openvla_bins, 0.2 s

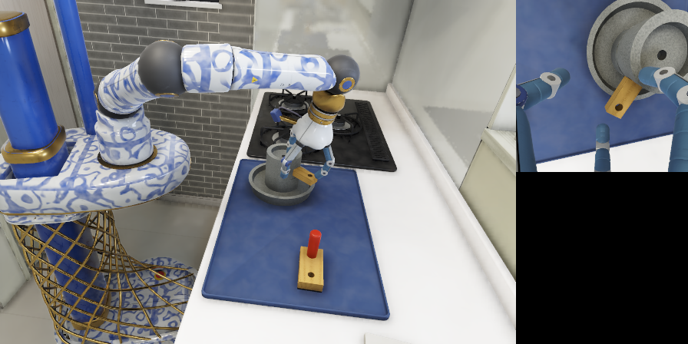R 95 -15 841, -25 69 68, 68 -37 63, 86, tips 0 -47 147, 44 27 147, -47 28 147. Base. Camera 1429, 5 -84 -55

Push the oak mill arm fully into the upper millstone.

132 149 99 118 131 119 147 128 136 128 130 129 128 128 128 128 128 128 128
